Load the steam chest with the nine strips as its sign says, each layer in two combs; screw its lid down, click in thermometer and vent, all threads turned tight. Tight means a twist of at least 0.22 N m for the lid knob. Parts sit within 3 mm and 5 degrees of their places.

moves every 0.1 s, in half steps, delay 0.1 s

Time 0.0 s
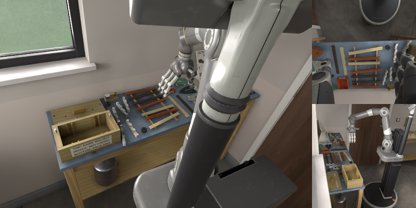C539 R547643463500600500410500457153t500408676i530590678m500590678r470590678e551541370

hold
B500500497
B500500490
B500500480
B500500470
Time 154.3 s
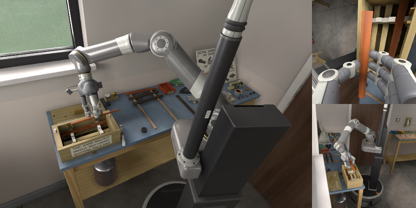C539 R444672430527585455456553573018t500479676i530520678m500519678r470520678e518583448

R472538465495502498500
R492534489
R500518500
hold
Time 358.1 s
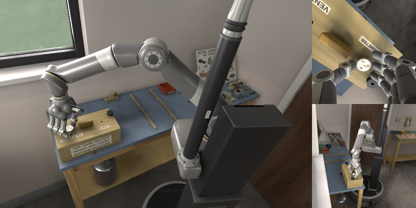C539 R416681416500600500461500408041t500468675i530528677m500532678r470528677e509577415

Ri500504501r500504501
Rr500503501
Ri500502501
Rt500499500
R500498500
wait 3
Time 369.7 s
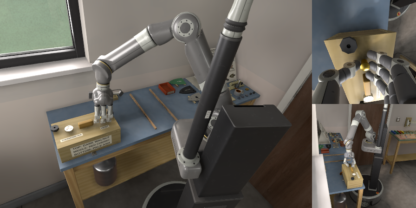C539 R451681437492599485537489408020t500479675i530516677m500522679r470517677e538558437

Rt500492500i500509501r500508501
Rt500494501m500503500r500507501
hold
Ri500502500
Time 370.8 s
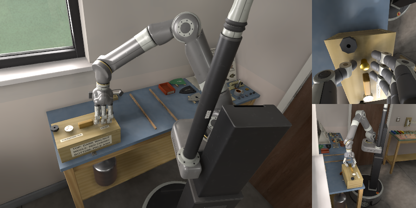C539 R451681437492599485537489408035t500470676i530526678m500527679r470526678e538558437

R501466497509500495500t500501500
R500476496518502491500t500502500
R498486492519500490500
R498492492518500491500
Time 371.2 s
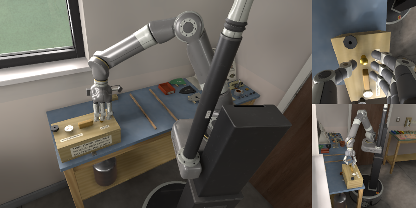C539 R451674436496600493536495407034t500470676i530526678m500527679r470526678e539555433

R501496497511500494500
hold
hold
hold
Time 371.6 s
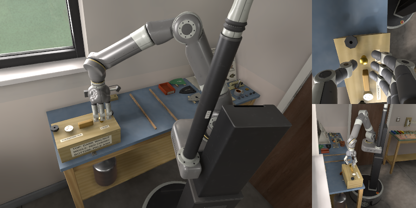C539 R451674436500600500536500407033t500471676i530526678m500527679r470526678e537555429

hold
hold
R501500497
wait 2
R500500500
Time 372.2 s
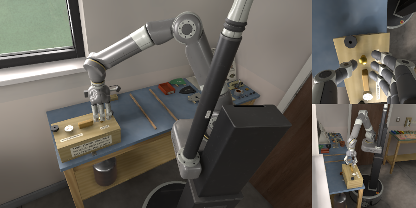C539 R451674436500600500537500407033t500471676i530526678m500527679r470526678e537555429

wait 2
Rt500509500i500492500m500491499r500492500
Rt500512500i500489500m500487499r500488500
Rt500512500i500489500m500488500r500488500
Rt500504499i500499500m500498500r500498500
Rt500514494i500493497m500493497r500493497
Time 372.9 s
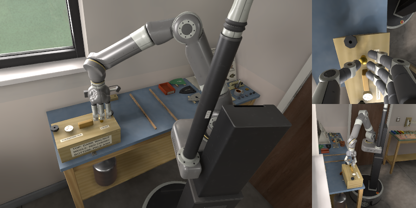C539 R451674436500600500537500407011t500482676i530516678m500516678r470515678e537555429

Rt500504498i500499499m500498499r500498499
Rt500514495i500492498m500492498r500491498
Rt500520490i500488496m500488496r500488496
Rt500525486i500486495m500485494r500485494
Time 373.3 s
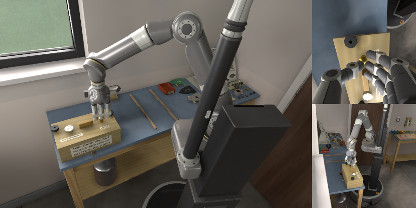C539 R451674436500600500537500407000t500493671i530510675m500511676r470508676e537555429

Rt500494503i500504502m500501501r500504502
R500506500t500488506i500509505m500502502r500510505
R500514500t500488505i500510505r500512505
R502522499
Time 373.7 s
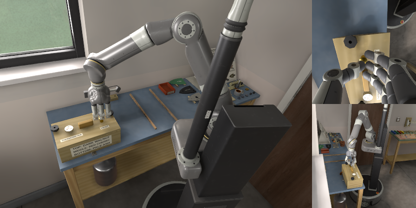C539 R451675436500600500537500407002t500489674i530511677m500514678r470510677e536555429

R502524499
R500524500
R503532501t500499501m500499500
R503534501t500498501r500499500
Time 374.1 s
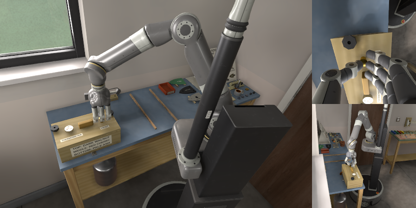C539 R451678435499600500537501407006t500486674i530513678m500515677r470513678e535556430

Rt500502500i500498499m500497500r500497499
hold
hold
R500518500t500501500m500498500r500501500
R500504500t500499500i500501500m500499500
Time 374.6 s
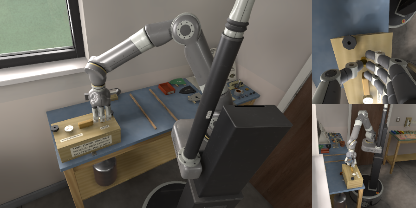C539 R451678436499600500537501407006t500486674i530512677m500515677r470511677e535556430

R502492499t500498500i500503501m500501500r500503501
R502482499t500497500i500505501m500503500r500504501
R502484499t500496500i500506500m500505500r500505500
Rt500489501i500512500m500510500r500513500
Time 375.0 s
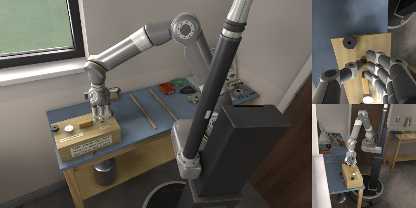C539 R451676435500600500537500407008t500484674i530514678m500516677r470513678e536556429

Rt500489502i500511500
R498502501m500507501
R501512502t500494501
R501524502
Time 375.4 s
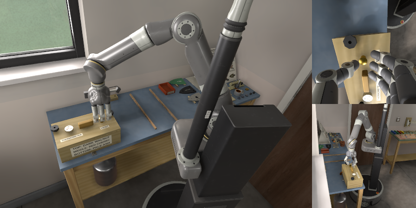C539 R451675435500600500537500407027t500475675i530525678m500525677r470525678e536556429

R499532503
R498532501
R500518500
R502504499
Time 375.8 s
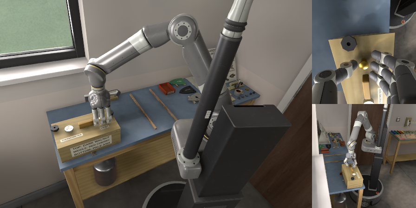C539 R451681436500600500536500407032t500472676i530527678m500526678r470526678e533558431

hold
hold
Rt500504500i500496500m500495500r500496500
Rt500511500i500488500m500488500r500488500
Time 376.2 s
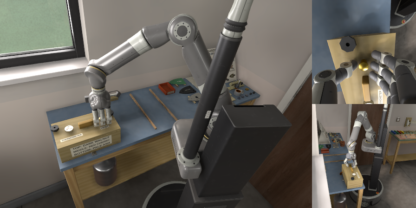C539 R451682436500600500537500407032t500471676i530527678m500526678r470526678e533558431

Rt500511500m500489500r500489500
Rt500503499i500499499m500498499r500499499
R500500500t500504498i500501499m500499499r500500499
Rm500499498
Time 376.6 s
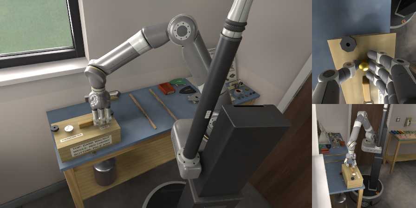C539 R451682436500600500537500407018t500478676i530518677m500519678r470518678e533558431

Rt500506499i500498500m500496499r500498500
R502494499t500505499
R502490499
Rr500499500
hold
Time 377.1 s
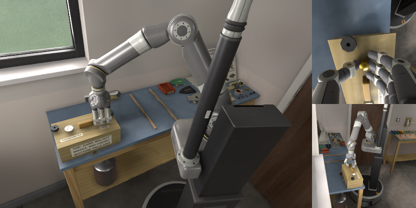C539 R451682436500600500537500407018t500478676i530517677m500519678r470517677e534558431

hold
Rt500503499m500498499
Rt500501500m500499500
Rt500498500i500502500m500502500r500502500
Rt500497500i500503500m500503500r500504500
Rt500496499i500505500m500504499r500505500
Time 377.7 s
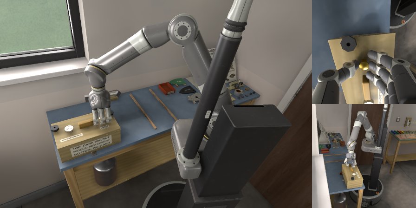C539 R451681436500600500537500407022t500476676i530518677m500521679r470518677e534558431

R500498500t500494499i500507500m500506499r500507500
Rr500506501
Rt500497500i500505501r500505501
hold
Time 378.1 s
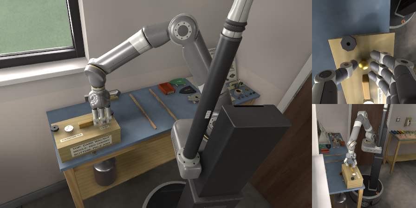C539 R451681436500600500537500407032t500471676i530524677m500526678r470524678e534557431

hold
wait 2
R500480500e505492488
R502458499
R506436499
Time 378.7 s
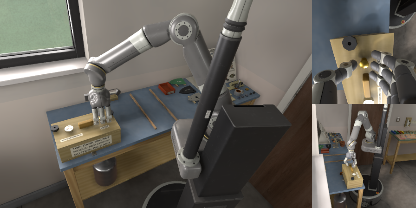C539 R451678436499600500537500407033t500471676i530526678m500527678r470526678e534557430

R514426501
R527418499
R537422496
R536436499
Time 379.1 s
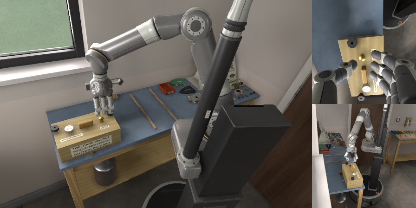C539 R455661436499600500537500407033t500471676i530526678m500527678r470526678e543551426

R529456498
R513478500
hold
R500500500
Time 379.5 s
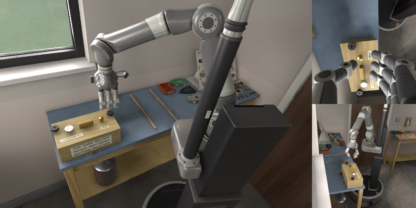C539 R460653435499600500537500407033t500471676i530526678m500527678r470526678e551546423

hold
hold
hold
hold
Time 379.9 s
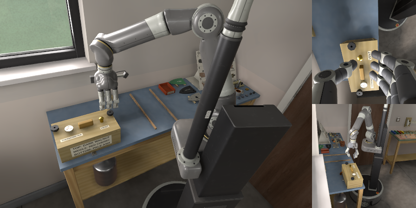C539 R460653435500600500537500407033t500471676i530526678m500527678r470526678e551546423

hold
hold
hold
hold
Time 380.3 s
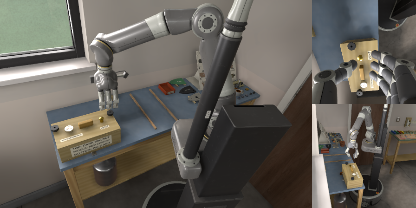C539 R460653435500600500537500407033t500471676i530526678m500527678r470526678e551546423

done
